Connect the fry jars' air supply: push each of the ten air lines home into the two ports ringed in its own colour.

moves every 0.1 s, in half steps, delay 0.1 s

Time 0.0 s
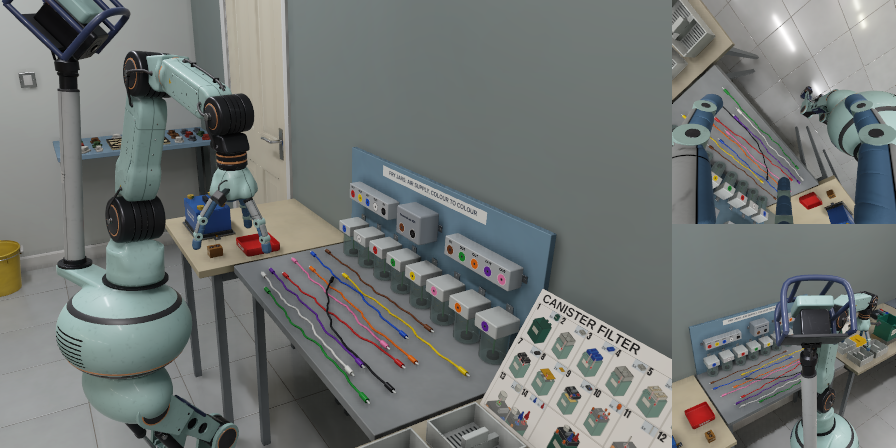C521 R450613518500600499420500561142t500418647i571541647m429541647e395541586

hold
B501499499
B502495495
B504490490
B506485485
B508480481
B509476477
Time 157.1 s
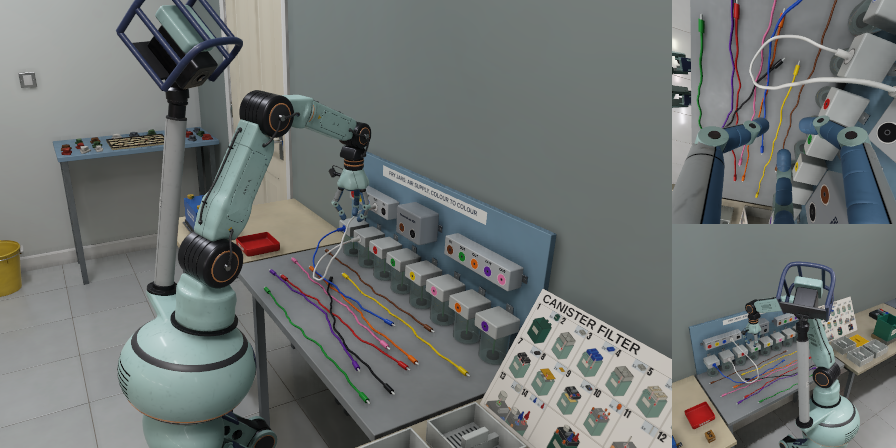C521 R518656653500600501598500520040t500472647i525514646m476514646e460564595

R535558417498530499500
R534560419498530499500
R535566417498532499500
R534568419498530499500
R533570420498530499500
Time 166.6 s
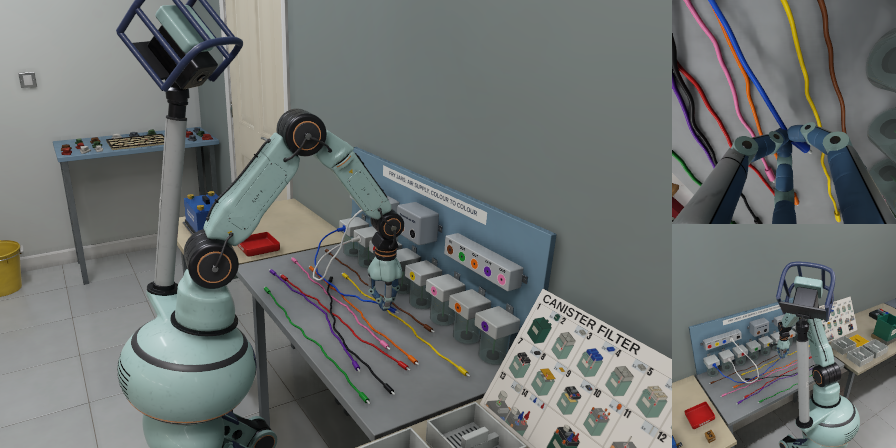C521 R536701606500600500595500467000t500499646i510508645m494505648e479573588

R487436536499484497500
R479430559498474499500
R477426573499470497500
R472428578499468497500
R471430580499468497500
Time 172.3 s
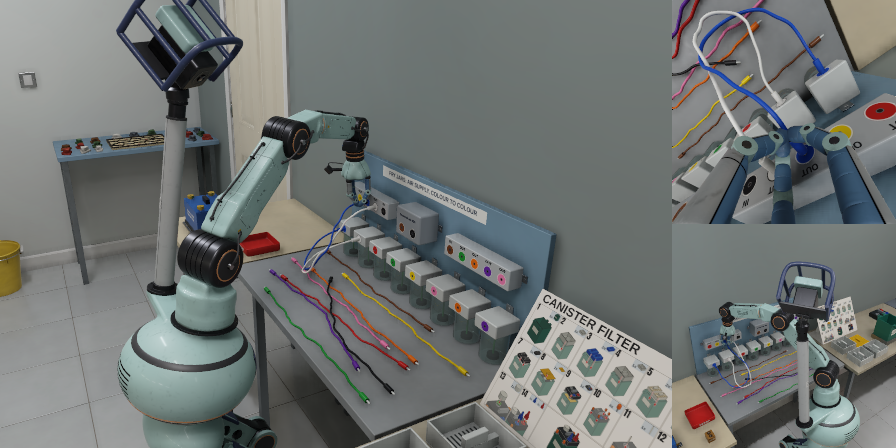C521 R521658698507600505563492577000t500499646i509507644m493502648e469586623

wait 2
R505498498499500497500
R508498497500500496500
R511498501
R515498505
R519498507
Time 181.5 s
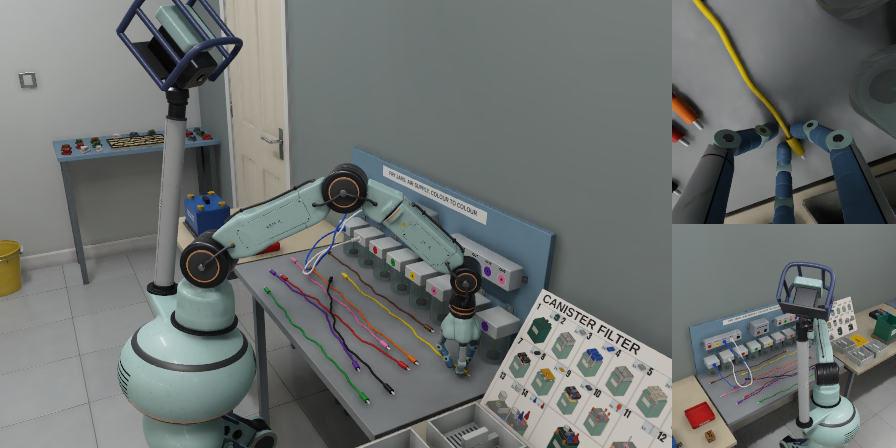C521 R577713548500600500585500448016t500485647i514508646m485508646e507601562

Rt500505500i501500500m504498500
Rt500505500i501500500m500501500
Rt500505500m499501500
Rt500505500m499501500
Rt500505500
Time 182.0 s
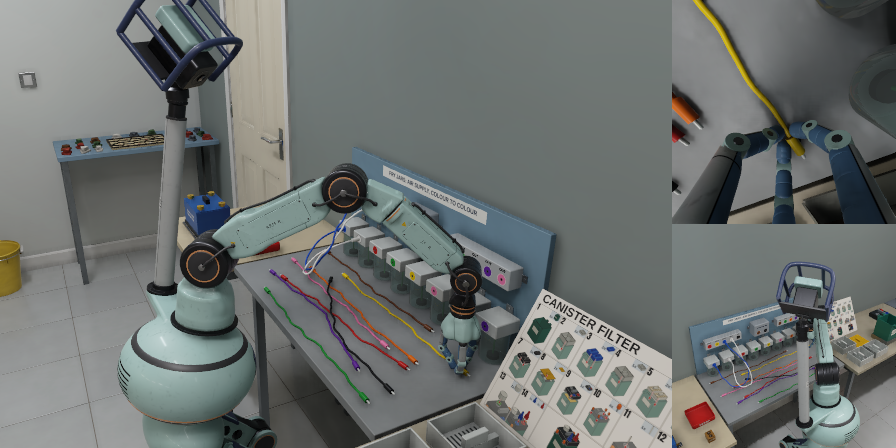C521 R577713548500600500585500448010t500493647i514508647m486508647e507601562

Rt500505500
Rt500506500
Rt500516490i479487487m521488488
Rt500530475i462477466m538478467
Rt500538461i454472446m543475449
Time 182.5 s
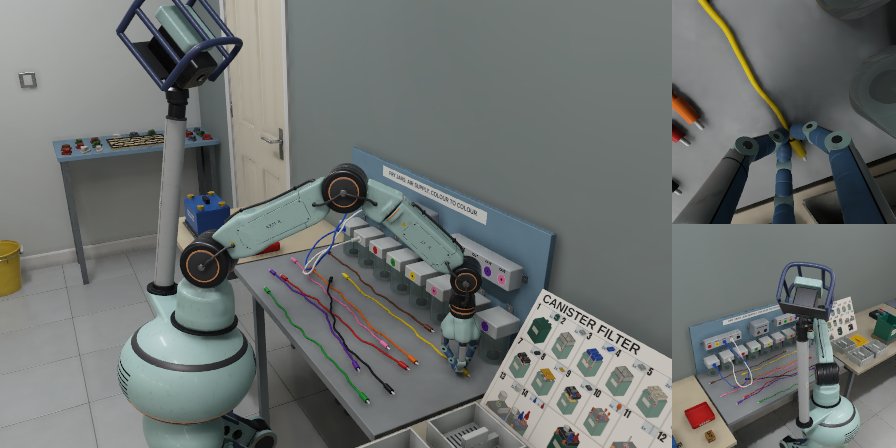C521 R577713548500600500585500448000t500499646i511508646m492504644e507601562

Rt500536465i458474451m539478455
Rt500532473i462476461m534480466
Rt500528477i466478468m530482472
R500498500t500529476i465477466m530482471
R498488499t500530475i464477465m531481470
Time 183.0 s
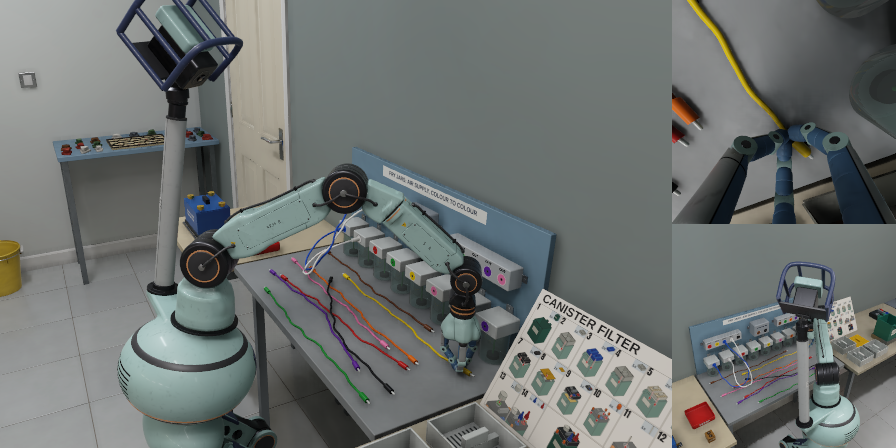C521 R577713548500600500585500448000t500499646i510508646m493504643e507601562

R498474499t500531474i463477464m532481468
R496462498i463477463
R496456498
R498462499
R498472499
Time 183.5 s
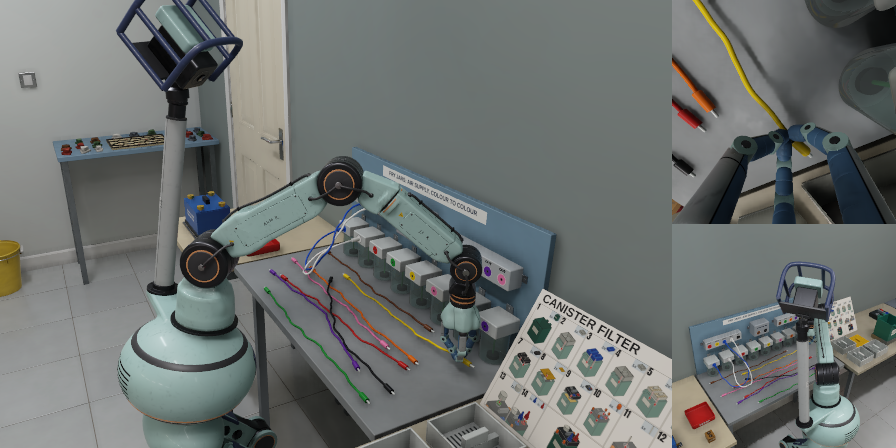C521 R577703548500600500585500448000t500499646i510508646m493504643e504595562

R498486499
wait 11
Ri463477464m532481469
Rt500526480i468480473m527484477
Rt500521485i474483480m521488484
Rt500519487i476484482m520488486
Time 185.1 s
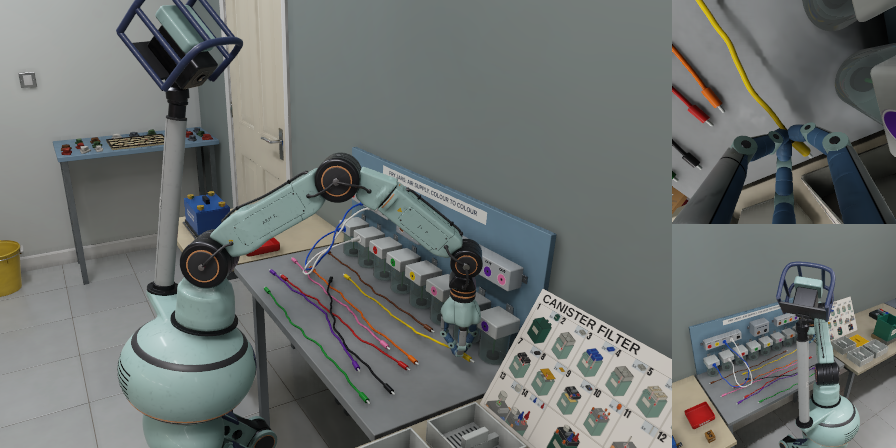C521 R576702548500600500585500448000t500499646i510508646m493504643e503594562

hold
Rt500520486
hold
hold
hold
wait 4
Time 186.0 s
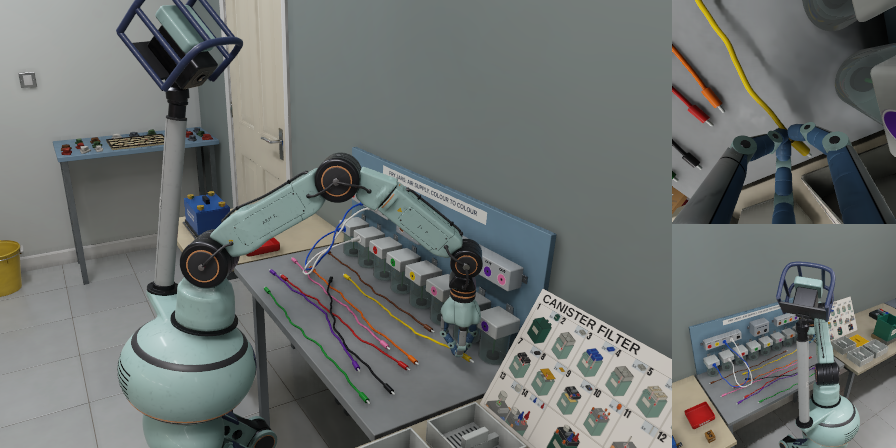C521 R576702548500600500585500448000t500498646i511507646m493504644e503594562

hold
R495478497500498500500
R487454491500496500500
R474432480500488500500
R463420470500480500500
R456412467500476500500
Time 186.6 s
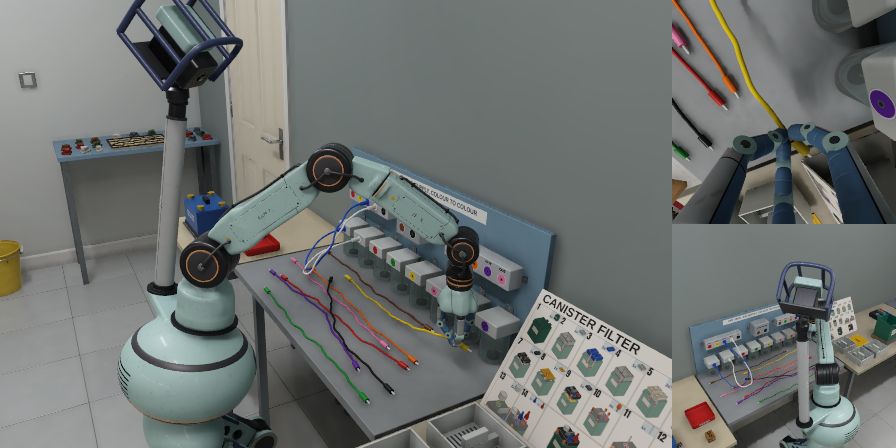C521 R571688544500600500590500456000t500498646i511507646m493504644e496585562

R454410463498474499500t500522484i473483479m523487482
R452410462498474499500t500526480i469481473m527485477
R453410461500474500500t500530476i465479467m531483471
R453410461500474500500t500533472i462477461m534481465
R454410461500474500500t500536467i459475454m536479459
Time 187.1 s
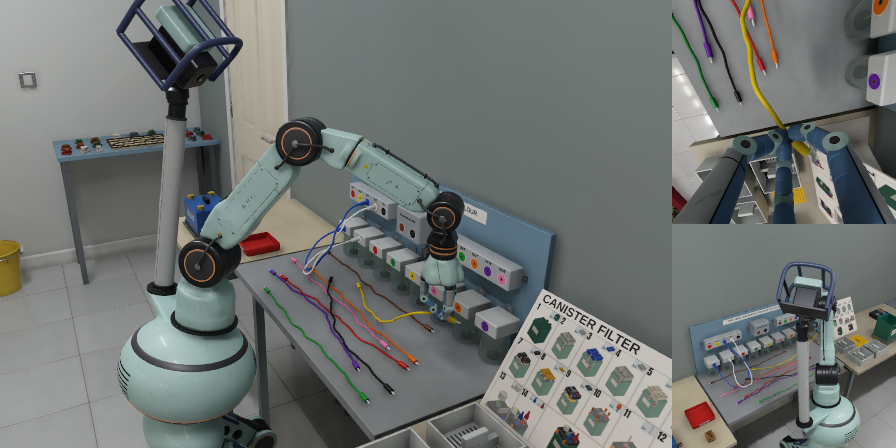C521 R558663533502600500598498479000t500498646i510508646m494504643e480571560

R453412465499476502500t500538463i457474448m538478454
R453418474499476502500
R454446511500474500500
R461484555500476500500m537478455
R474516583500476500500
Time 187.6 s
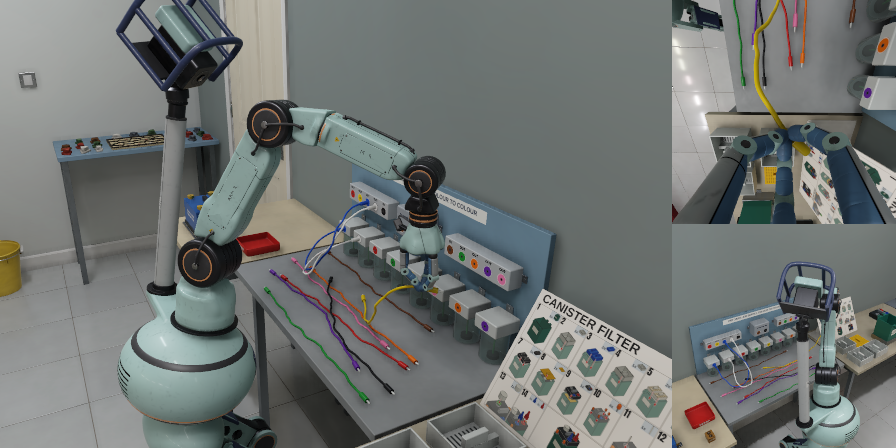C521 R546647533503600500600497503000t500498646i510508646m494504642e466562564

R485538593500474500500
R488550595500474500500
R489550593500476500500
R490548596500476500500
R489546593500476500500
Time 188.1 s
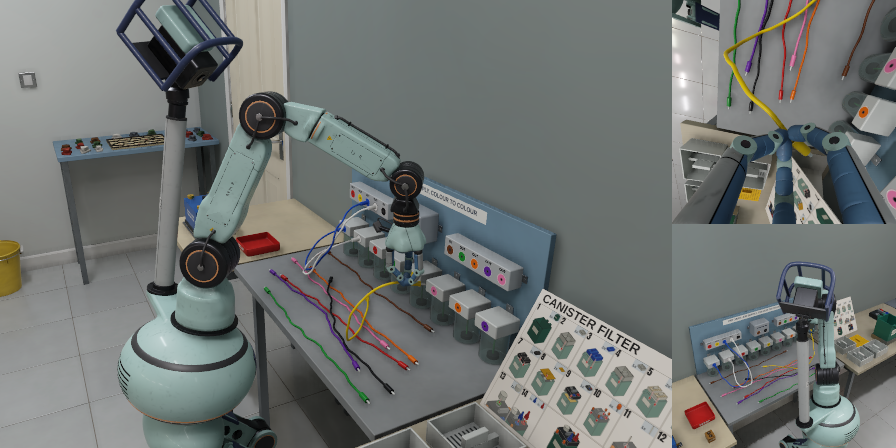C521 R542659559503600499596498527000t500498646i510508646m494504642e462561571

R489548593503474499500
R491550594503474499500
R491550594501476498500
R490548596501476498500
R489546593503476499500
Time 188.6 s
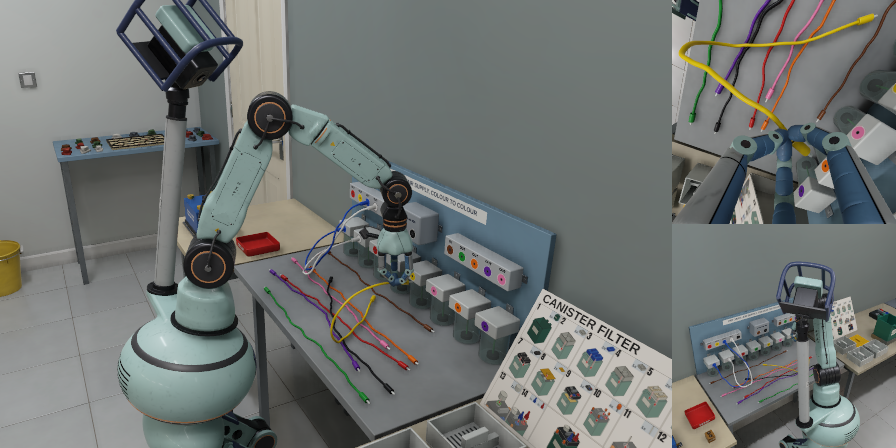C521 R539673585504600500587497549000t500498646i510508646m494504642e464562578

R488548595502474501500
R490550596501474498500
R495548591501476498500
R510542588503478499500
R528532574503480499500
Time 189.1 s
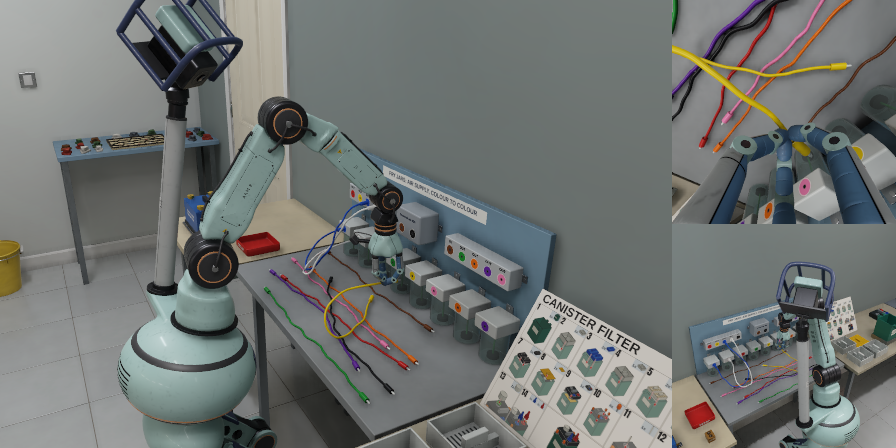C521 R538686611504600501573496568000t500498646i510508646m495504642e472568587

R536520549
R534510526
R521504511
hold
hold
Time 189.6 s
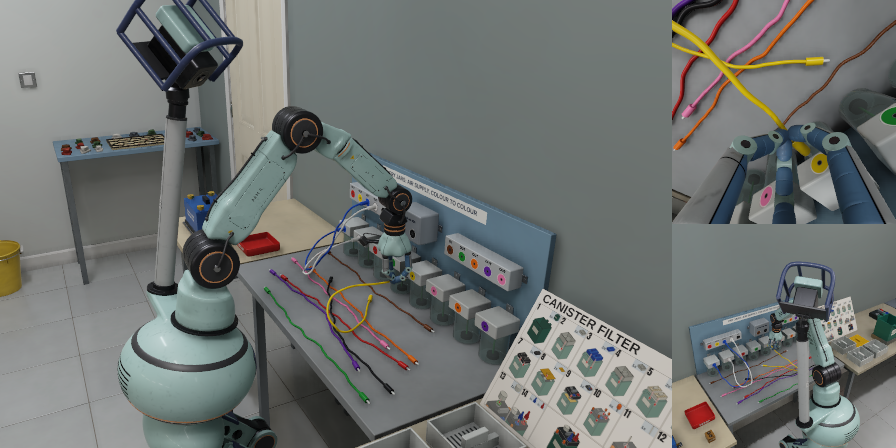C521 R545689619504600502570496571000t500498646i510508645m495504642e478573591

R500500500500498500500
R500500500
R500500500500500500500
hold
hold
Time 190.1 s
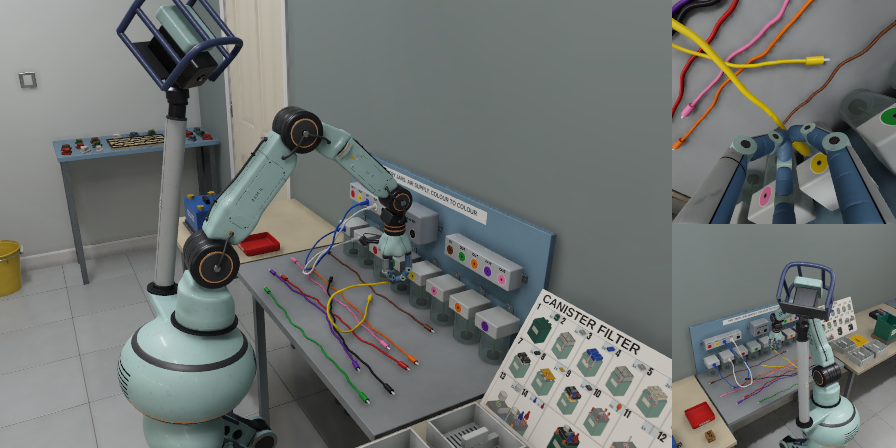C521 R545689619504600502570496572000t500498646i510508645m495504642e478573591

hold
hold
hold
hold
hold
hold
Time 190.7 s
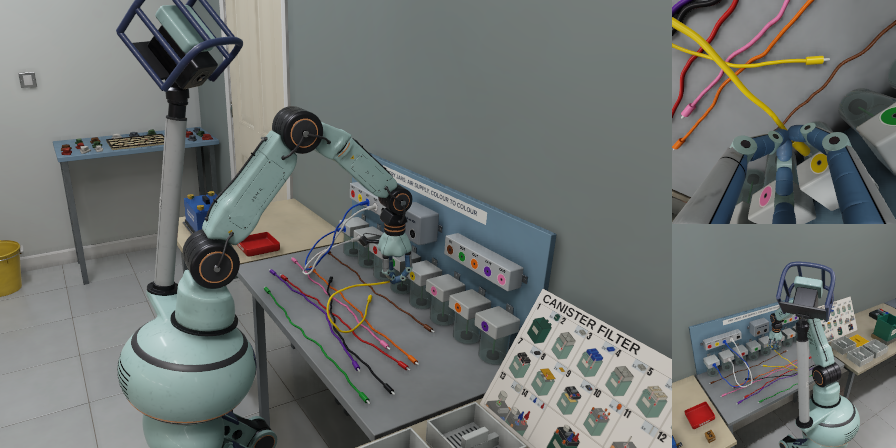C521 R545689619504600502570496571000t500498646i510508645m495504642e478573591

hold
R504498502
R507498504501498498500
R506498505
R506498505501498498500
R509498504501498498500
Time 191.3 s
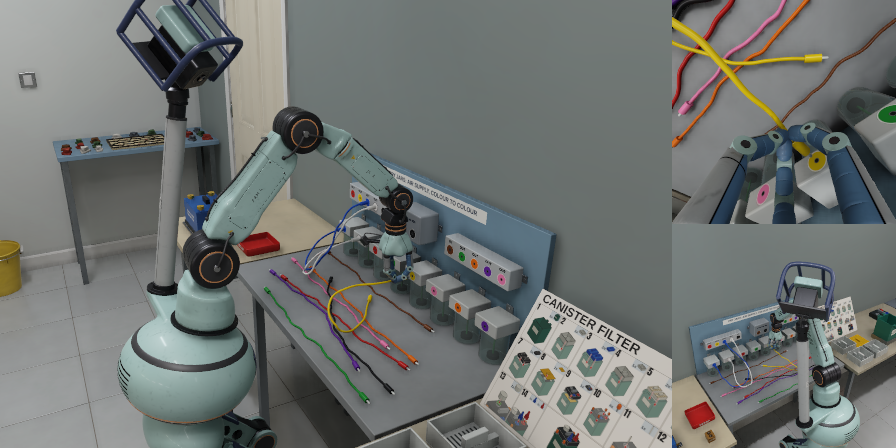C521 R546688620505600503569495572000t500498646i510508646m495504642e478574591

R509498504501498498500
R508502502
R508504502
R508504502
R508504502
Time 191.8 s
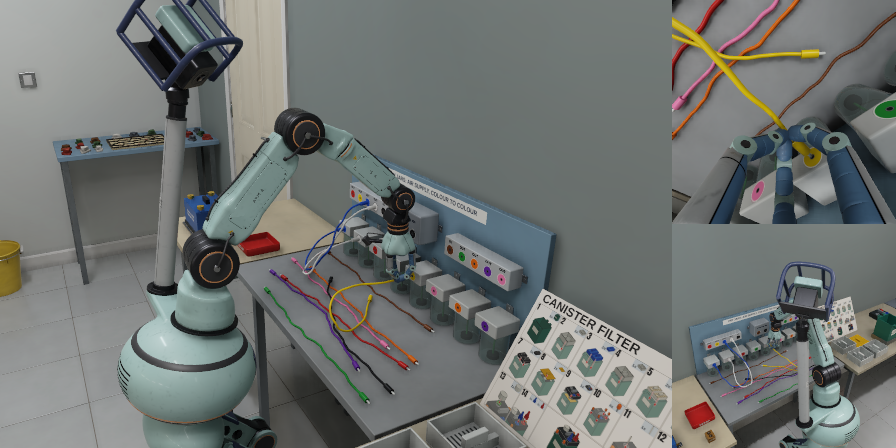C521 R548689621505600503568494573000t500498646i510508646m495504642e480575592

R505502503
R505500503
R507498504m537478456
R509500504
R510500507
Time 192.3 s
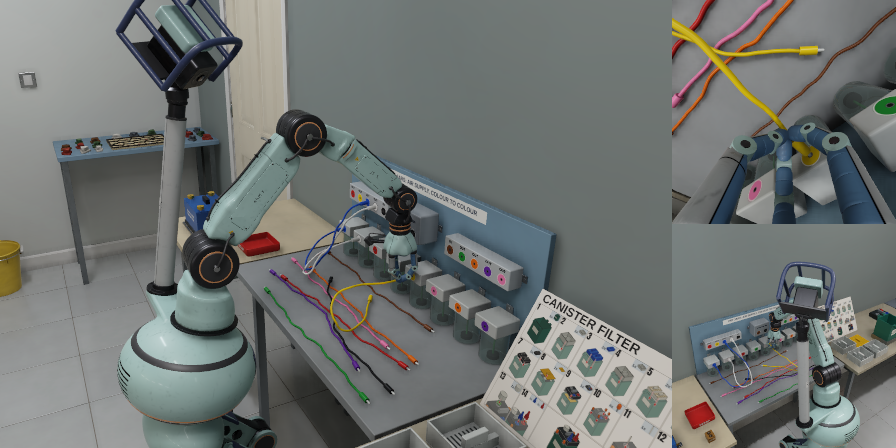C521 R549689621505600503568494573000t500498646i510508646m495503642e481576592

R513500509
R513500509
R515498510
R500500500500500500500i459475449
Rt500540462
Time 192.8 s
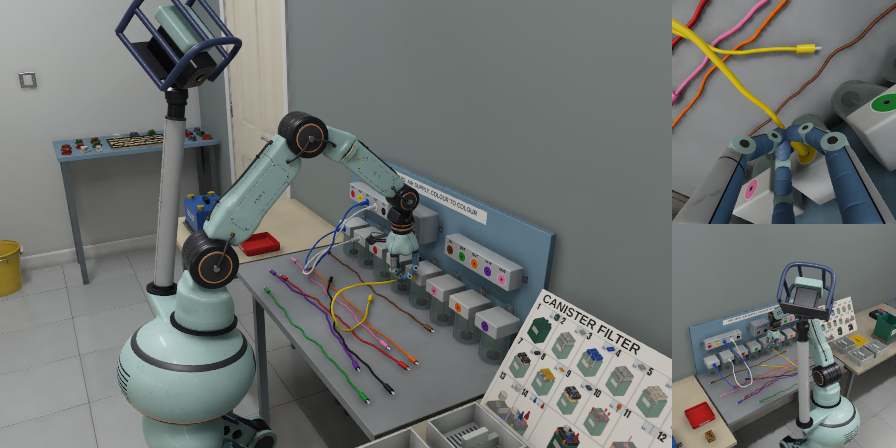C521 R550689622505600503568495573000t500497646i509506645m495502642e481576593

hold
hold
hold
hold
hold
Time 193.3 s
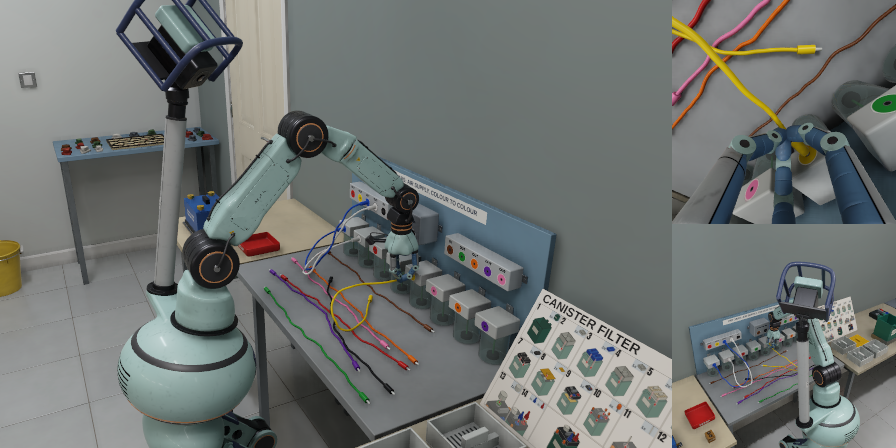C521 R550689622505600503568495573000t500497646i509506645m495502642e481576593

hold
R504498502501500498500
R507498504502500496500
R511498505
R514498507
